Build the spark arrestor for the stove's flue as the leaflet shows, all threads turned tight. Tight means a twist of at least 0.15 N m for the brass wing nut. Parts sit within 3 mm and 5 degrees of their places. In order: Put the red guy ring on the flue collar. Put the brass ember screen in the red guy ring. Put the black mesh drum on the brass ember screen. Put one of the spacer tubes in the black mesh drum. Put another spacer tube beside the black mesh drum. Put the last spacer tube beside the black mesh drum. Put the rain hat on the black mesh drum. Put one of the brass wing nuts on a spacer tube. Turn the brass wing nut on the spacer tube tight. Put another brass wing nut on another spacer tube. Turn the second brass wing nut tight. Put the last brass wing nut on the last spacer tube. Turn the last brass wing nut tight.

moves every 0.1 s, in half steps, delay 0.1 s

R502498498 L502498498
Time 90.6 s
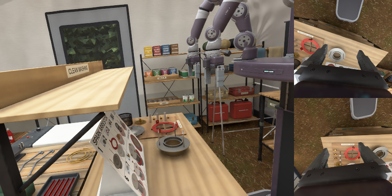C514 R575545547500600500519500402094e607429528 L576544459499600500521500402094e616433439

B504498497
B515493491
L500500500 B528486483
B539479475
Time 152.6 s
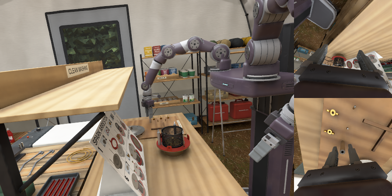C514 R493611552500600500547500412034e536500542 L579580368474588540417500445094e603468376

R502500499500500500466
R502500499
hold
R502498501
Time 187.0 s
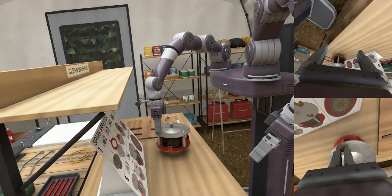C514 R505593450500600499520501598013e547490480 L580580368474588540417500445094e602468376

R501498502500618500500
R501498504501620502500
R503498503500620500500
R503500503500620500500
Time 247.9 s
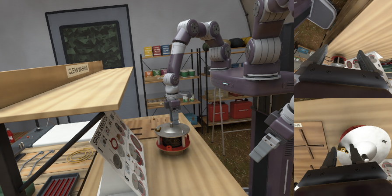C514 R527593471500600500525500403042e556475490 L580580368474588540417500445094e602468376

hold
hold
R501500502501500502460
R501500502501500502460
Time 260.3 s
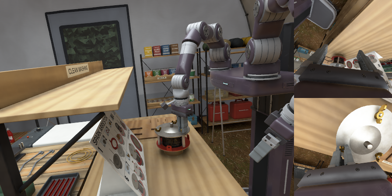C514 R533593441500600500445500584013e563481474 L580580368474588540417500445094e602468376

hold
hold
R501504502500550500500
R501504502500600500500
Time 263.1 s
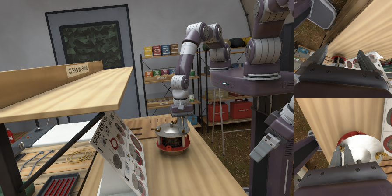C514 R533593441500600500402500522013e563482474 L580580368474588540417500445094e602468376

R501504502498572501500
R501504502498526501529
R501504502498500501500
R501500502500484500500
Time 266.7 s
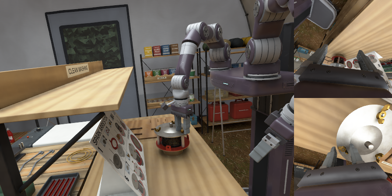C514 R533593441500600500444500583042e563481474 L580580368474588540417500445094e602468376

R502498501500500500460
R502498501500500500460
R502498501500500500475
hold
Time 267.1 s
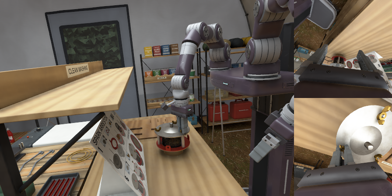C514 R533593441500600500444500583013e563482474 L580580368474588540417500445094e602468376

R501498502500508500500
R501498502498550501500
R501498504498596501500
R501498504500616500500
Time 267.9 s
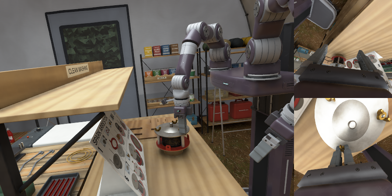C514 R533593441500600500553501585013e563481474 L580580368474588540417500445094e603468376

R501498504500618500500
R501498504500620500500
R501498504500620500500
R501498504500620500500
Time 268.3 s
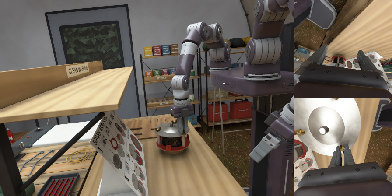C514 R533593441500600500600500500013e563482473 L579580368474588540417500445094e602468376

R501498504500618500500
R503498503498620501500
R503498503498620501500
R504498501500620500500
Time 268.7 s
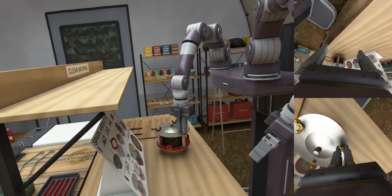C514 R533593442500600501562501422013e563482473 L579580368474588540417500445094e602468376

R504498501500618500500
R504498499498618501500
R502498499498620501500
R502498499498622501500
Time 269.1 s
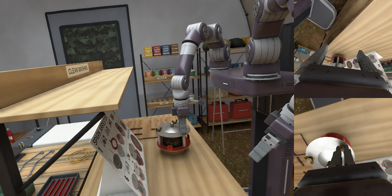C514 R533593442500600501478501403013e563482473 L579580368474588540417500445094e602468376

R502498499498620501500
R502498499498620501500
R500498500498620501500
R500498500498620501500
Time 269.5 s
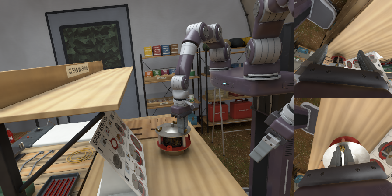C514 R533593442501600500410501457013e563482474 L580580368474588540417500445094e603468376

R500498500498614501500
R500498500498586501500
R500498500498556501500
R501498502500542500500
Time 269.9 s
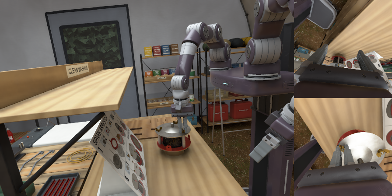C514 R533593441501600500402501521013e563482474 L580580368474588540417500445094e603468376

R501498502500540500500
R501498504500540500500
R501498504500536500500
R501498504500522500500
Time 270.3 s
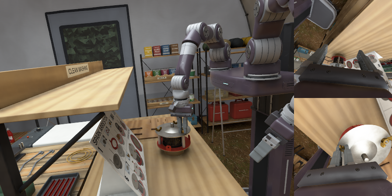C514 R533593441501600500412501548013e563482474 L580580368474588540417500445094e603468376

R501498504500508500529
R501498504500496500500
R501498504500482500500
R501498504500444500500
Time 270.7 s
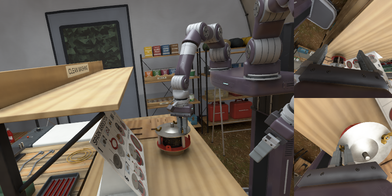C514 R533593441500600499412501547021e563482474 L580580368474588540417500445094e602468376

R501498504500404500500
R501500504501384502500
R501500502501380502500
R502498501500380500500
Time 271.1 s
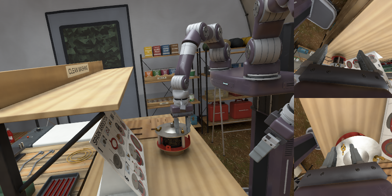C514 R533593441500600500405500470042e563482474 L579580368474588540417500445094e602468376

R502498501500380500500
R501498502500380500500
R501498504500382500500
R503496503500382500500
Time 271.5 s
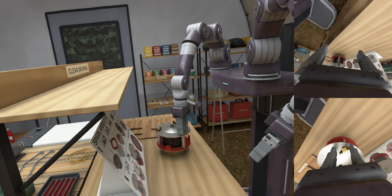C514 R533593441500600500454500411042e563482474 L580580368474588540417500445094e602468376

R503498503502382499500
R502498501502380499500
R502498501500380500500
R501498502500380500500
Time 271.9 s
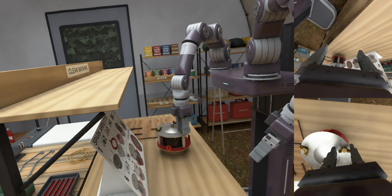C514 R533593441500600501550500414042e563482473 L580580368474588540417500445094e602468376

R501498502500382500500
R501498502500382500500
R502498501500382500500
R502498501500380500500
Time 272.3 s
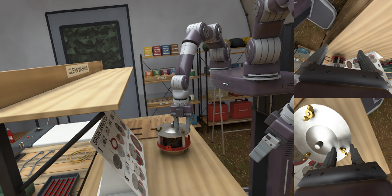C514 R533593441500600501596500473042e563482473 L580580368474588540417500445094e602468376

R501496502500380500500
R501496502498382501500
R502498501498382501500
R503500503501382502500
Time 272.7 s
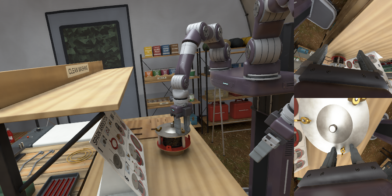C514 R533593441500600500574500568042e563481474 L580580368474588540417500445094e602468376

R503498503501382502500
R502498501500382500500
R501498502500382500500
R501498502500380500500
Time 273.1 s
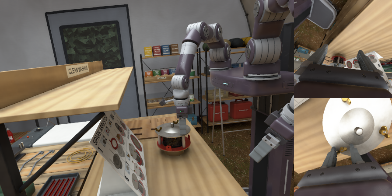C514 R533593441500600500494500600042e563481474 L580580368474588540417500445094e602468376

R501498502500390500500
R502498501500432500500
R502498501500476500500
hold
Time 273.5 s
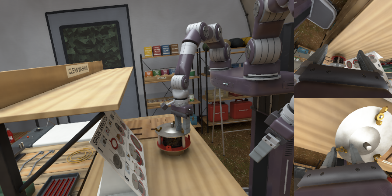C514 R533593441500600500444500583042e563481474 L580580368474588540417500445094e602468376

hold
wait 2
R501498504
hold
hold
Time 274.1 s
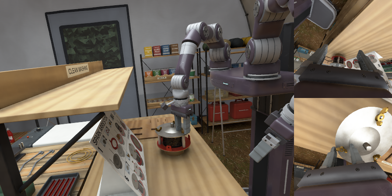C514 R533593441500600500444500583042e563481474 L580580368474588540417500445094e602468376

hold
R502498499
R503498495498506501500
R503498495498546501500
R502498499500588500500
R501498502500606500500
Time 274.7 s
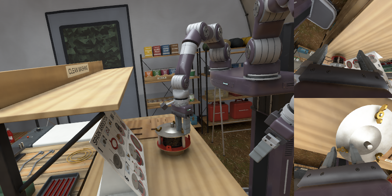C514 R533593440500600499465501594042e563481473 L580580368474588540417500445094e602468376

R501498502500610500500
R503498503500610500500
R503498503500610500500
R502498501500612500500
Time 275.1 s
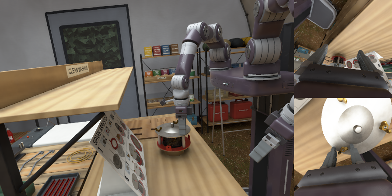C514 R533593441500600500535500594042e563481473 L580580368474588540417500445094e602468376

R501498502500612500500
R501498502500610500500
R501498502500610500500
R502498501500610500500
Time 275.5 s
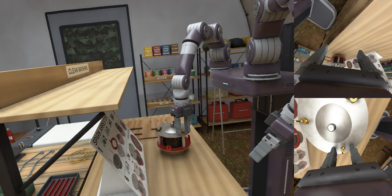C514 R533593441500600500596500527042e563482473 L580580368474588540417500445094e602468376

R502498501500602500500
R501498502500564500500
R501498504498524501460
R503498503498504501460
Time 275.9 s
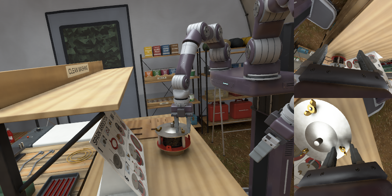C514 R533593440500600501595500468042e563481473 L580580368474588540417500445094e602468376

R502498501500498500463
hold
R502498501500506500500
R502498501500546500500
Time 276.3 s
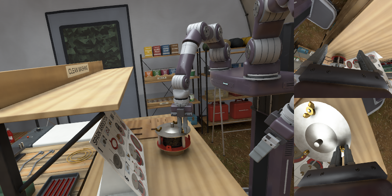C514 R533593441500600500594500467013e563481473 L580580368474588540417500445094e602468376

R502498501500588500500
R501498502500608500500
R501498502500612500500
R501498502498610501500
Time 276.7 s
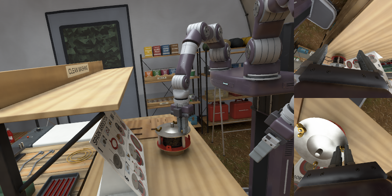C514 R533593441500600501555501417013e563482473 L580580368474588540417500445094e603468376

R501498502498610501500
R501498502500612500500
R501498504500612500500
R501498504500612500500
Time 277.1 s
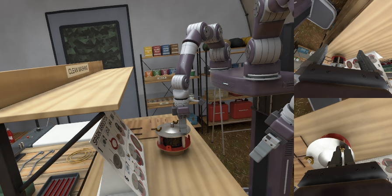C514 R533593440500600501475501403013e563482473 L580580368474588540417500445094e603468376

R501500504500612500500
R501500504500612500500
R501500504498612501500
R501500504498612501500
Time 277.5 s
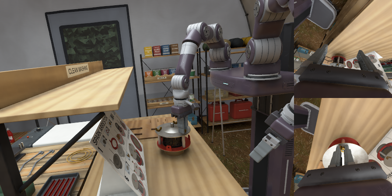C514 R533593440501600500417501444013e563482473 L580580368474588540417500445094e603468376

R501500504500610500500
R502500506500610500500
R503500505500604500500
R503500503500566500500
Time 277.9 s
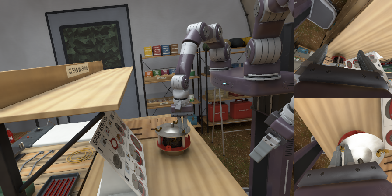C514 R533593440500600499406500534013e563481473 L580580368474588540417500445094e602468376

R503500503500524500529
R503500503500498500500
R503498503500484500500
R501496502500444500500
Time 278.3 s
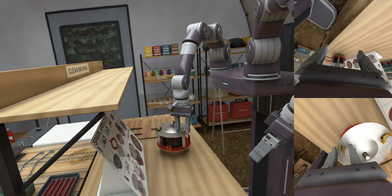C514 R533593441500600500413500549042e563482473 L579580368474588540417500445094e602468376

R501498502500402500500
R501498502500384500500
R502498501500382500500
R502498501500382500500
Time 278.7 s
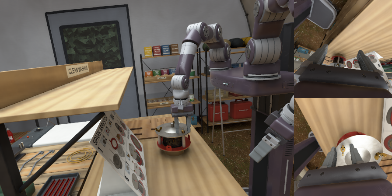C514 R533593441501600500402501480042e563482473 L579580368474588540417500445094e602468376

R501498502500382500500
R501498502500382500500
R502498501500380500500
R502498501500382500500
